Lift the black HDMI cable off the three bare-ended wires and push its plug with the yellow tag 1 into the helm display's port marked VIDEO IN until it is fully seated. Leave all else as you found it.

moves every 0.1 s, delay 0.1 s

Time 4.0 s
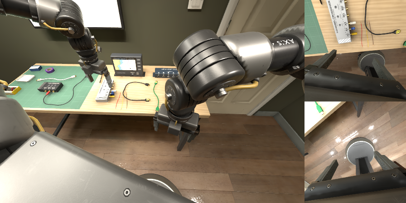C550 R520601297500600500593500464110e579523303 L434600366500600500593500464110e395504326

hold
B500500495
B500500483
B500500466
R502500500 L503499500 B500500451
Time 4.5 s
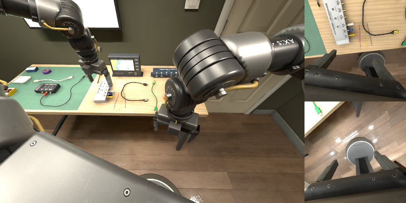C550 R520601297500600500593500464110e579523304 L435601366500600500593500464110e394504324

B500500439
B500500432
R501500499 L501500500 B500500431
B500500434
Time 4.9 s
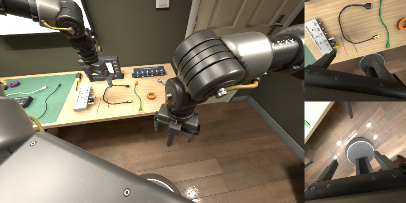C550 R520601297500600500593500464110e577523305 L435600366500600500593500464110e392504323

B500500440
B500500451
B500500467
L498500499 B500500483
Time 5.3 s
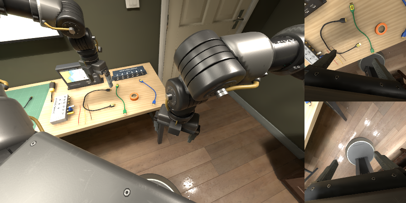C550 R520601297500600500593500464110e578523303 L435600366500600500593500464110e393504325

L497500499
R498500500 L497500499
hold
hold
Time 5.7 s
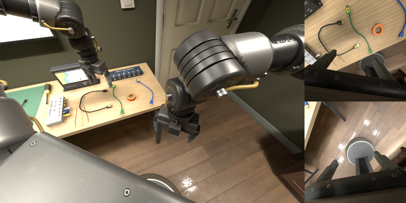C550 R520601297500600500593500464110e580524303 L435601366500600500593500464110e395504326

hold
L500503499501502499497
L500507498503505497488
L500515497506511495500
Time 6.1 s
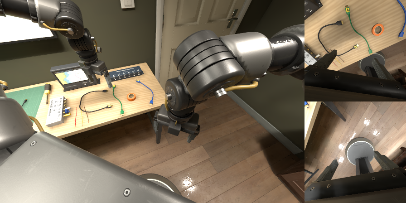C550 R520601297500600500593500464110e579524303 L434601366501600501593500462101e394504325

L501522496508516492489
L501527494510519490500
L501529493511520489489
L501530493512521489500
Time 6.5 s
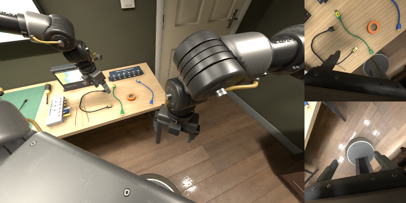C550 R520601297500600500593500464110e579524303 L435610364513598511582495442080e384512322

L501530493512522489489
L502529493512522489500
L502529492512521489492
L501525493511519490500
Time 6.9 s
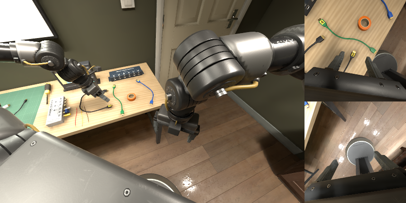C550 R520601297500600500593500464110e579524303 L435623361533592520559496419058e369530315

L501521494509516492500
L501514495506511495500
L501507497503505497500
L501502499501502499500
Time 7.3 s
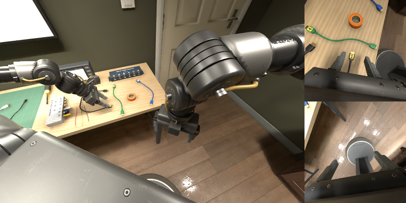C550 R520601297500600500593500464110e580524303 L436630359546586522542500409056e360547307

hold
hold
hold
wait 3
L499503501500500500494
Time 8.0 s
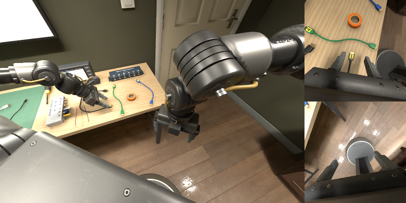C550 R520601297500600500593500464110e579524303 L436631359547586521541500409056e360548306

L497508502500500500482
L496515504499499501500
L495520505499499501496
L497520504
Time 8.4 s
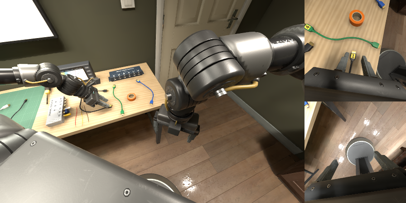C550 R520601297500600500593500464110e580524303 L435635360546586521542500409034e361547308

L499517502
L501511501
L501506501
L501502500
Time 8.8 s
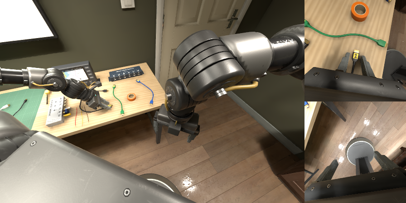C550 R520601297500600500593500464110e579524303 L434641361546586521542500409034e364545312

hold
hold
L500500500500500500466
hold
hold
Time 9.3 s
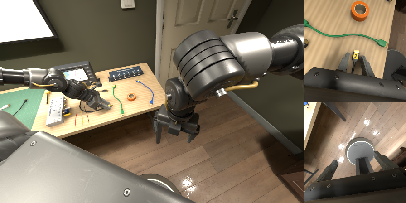C550 R520601297500600500593500464110e579524303 L434642361546586521542500409032e364545313

hold
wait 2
L500499500
L500496500
L500492499
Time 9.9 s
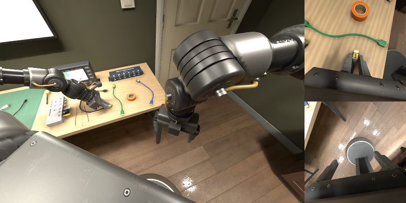C550 R520601297500600500593500464110e579524303 L434642361546586521542500409019e364545313

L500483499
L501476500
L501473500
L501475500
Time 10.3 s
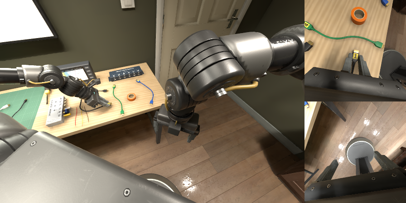C550 R520601297500600500593500464110e580524303 L434635361546586521542500409019e362545309

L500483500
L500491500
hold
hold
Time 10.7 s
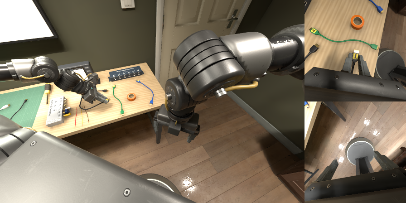C550 R520601297500600500593500464110e579524303 L434628361546586521542500409019e360546306

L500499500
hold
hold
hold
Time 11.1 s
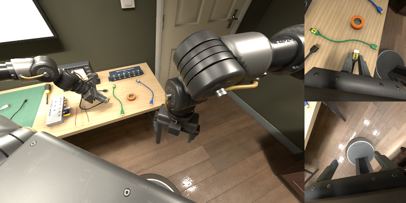C550 R520601297500600500593500464110e579524303 L434628361546586521542500409019e360546306

L498496503
L495490508500499500500
L488481517500498500500e499498498
L483473525500496501500e502493501
L479468530500495501500
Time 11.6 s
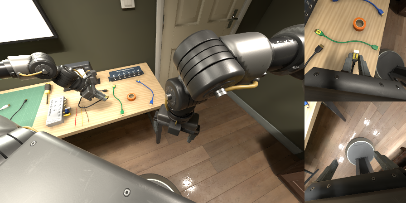C550 R520601297500600500593500464110e579524303 L432624364546586522543500410019e360546306

L477467532500494501500
L475475530499489501500
L474485527498484502500
L472497523498478502500
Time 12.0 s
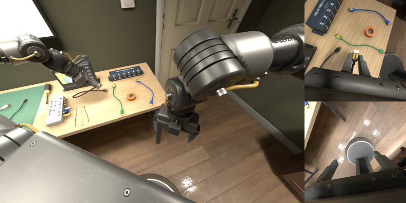C550 R520601297500600500593500464110e579523303 L423612377543587525552499415019e361540307

L470503520499475502500
L470508517499473502500
L470508517498472502500
L470509517497472503500
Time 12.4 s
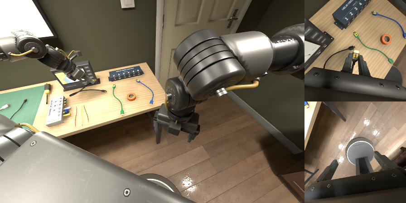C550 R520601297500600500593500464110e580523303 L411612385531588535577499436019e361539307

L472510515498472503500
L477513510498473502500
L481515506498473501500
L485517502497473501500
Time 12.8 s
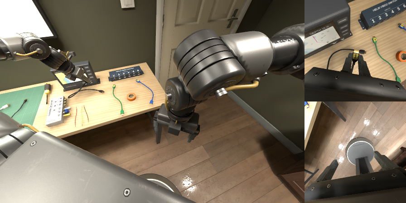C550 R520601297500600500593500464110e579523302 L400616391513591541596499471019e364536310

L488519500497473500500
L489520499497473500500
L489520499497474500500
L490520502498478500500
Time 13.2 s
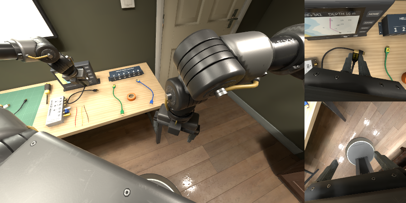C550 R520601297500600500593500464110e579523303 L394624392497592539600499509019e369534316

L491520506498483500500
L493519509499490500500
L494515510500494500500
L496510508
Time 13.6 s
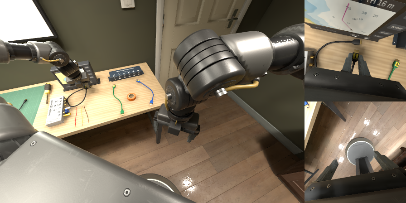C550 R520601297500600500593500464110e579523302 L390633394488593534594500534019e375534324

L498505504
L500501501500500500500
hold
hold
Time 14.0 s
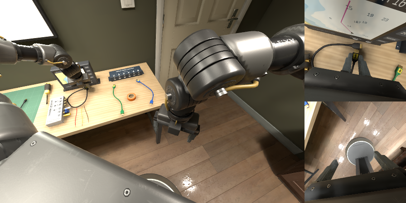C550 R520601297500600500593500464110e579523303 L389635396487593534593500536019e377535326

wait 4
L498500501
L495500502501500501500
L492500504502500501500
L491499505503500501500
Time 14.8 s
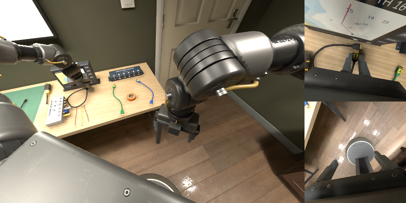C550 R520601297500600500593500464110e579523303 L388635397487593534593500536019e377535326

L492499507
L494500507501500501500
L496500508
L497499507
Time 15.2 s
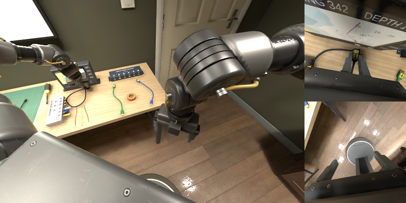C550 R520601297500600500593500464110e580523303 L385635399486592537593500536019e377536326

L498499507
L498500506
L498500506
L498499506
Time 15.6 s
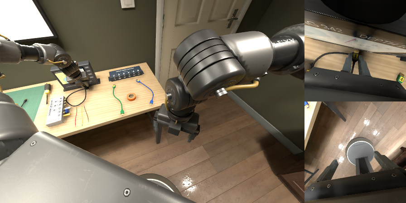C550 R520601297500600500593500464110e579523303 L384635402485592537593501536019e378536328

L497499507501500500500
L497499508
L497499509
L496499510
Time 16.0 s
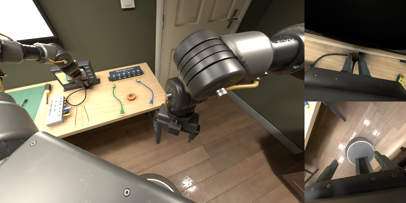C549 R520601297500600500593500464110e579523303 L383636404486592536593500536019e379536329

L496499511
L497499508502500501500
L498499504
L500499501
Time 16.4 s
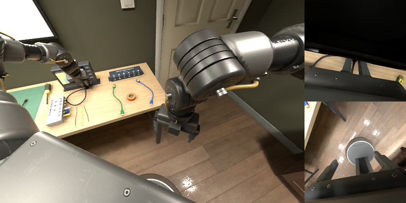C549 R520601297500600500593500464110e579523303 L383635405486593535593500535019e380537330

L501499498
L502499496
L502499495
hold
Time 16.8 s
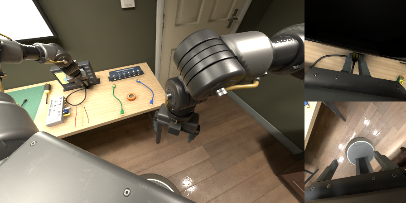C550 R520601297500600500593500464110e580523302 L383636404485592537593500536019e379536328

hold
L501498499500500500500
hold
hold
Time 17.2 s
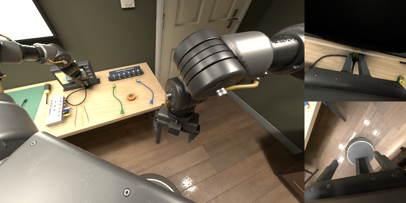C550 R520601297500600500593500464110e580523302 L383636404485591538593500536019e379536328

hold
L500499499
hold
hold
hold
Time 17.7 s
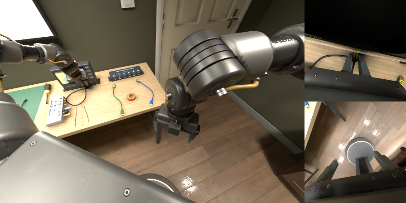C550 R520601297500600500593500464110e580523302 L383636404485591538593500536019e379536328

hold
L500499499500500500521
hold
hold
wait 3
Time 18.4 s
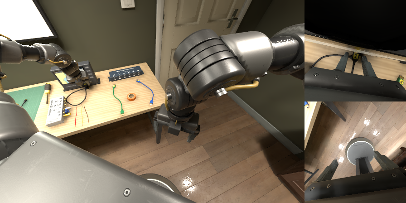C550 R520601297500600500593500464110e579523303 L383635404485591538593500536040e379536329

L501498498500500500503
L503494495
L505487490499500500508
L506478485
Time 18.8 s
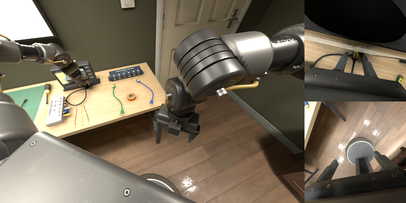C550 R520601297500600500593500464110e579523302 L384635403485591538593500536043e378536328

L508470479500500500508
L510467473
L512467469500500500506
L512468468
